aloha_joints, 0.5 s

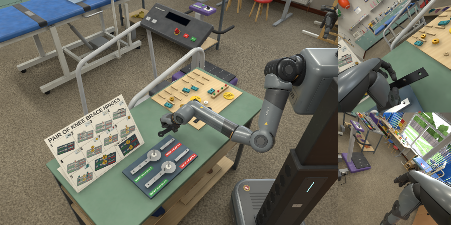R joints 86 79 -53 120 -102 99 -102, 472 -154 476, 0 -1 -100, 94 -34 0, 96, tips 17 -13 122, 29 106 123, 6 107 125, -18 107 121. L joints -42 12 50 112 45 -55 -4, 129 661 100, 4 -2 -100, -69 -72 -2, 8, tips 17 -28 109, 25 -60 110, 6 -45 63, -14 -42 56. Torso joints 770. Base. Camera -823 680 1142, 72 -1 -70, -1 -100 0
[-0.736, 0.218, 0.878, 1.947, 0.788, -0.967, -0.068, 0.08, 0.017, -0.028, 0.109, 0.025, -0.060, 0.110, 0.006, -0.045, 0.063, -0.014, -0.042, 0.056, 1.502, 1.377, -0.921, 2.099, -1.787, 1.731, -1.787, 1.00, 0.017, -0.013, 0.122, 0.029, 0.106, 0.123, 0.006, 0.107, 0.125, -0.018, 0.107, 0.121, 0.770, 0.000, 0.000, 0.000]

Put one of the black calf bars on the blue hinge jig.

[-0.759, 0.250, 0.956, 1.790, 0.783, -0.934, -0.057, 0.00, 0.021, -0.051, 0.096, 0.023, -0.040, 0.096, 0.006, -0.045, 0.063, -0.013, -0.042, 0.056, 1.502, 1.377, -0.921, 2.099, -1.788, 1.730, -1.787, 1.00, 0.017, -0.013, 0.122, 0.029, 0.106, 0.124, 0.006, 0.107, 0.125, -0.018, 0.107, 0.121, 0.770, 0.000, 0.000, 0.000]
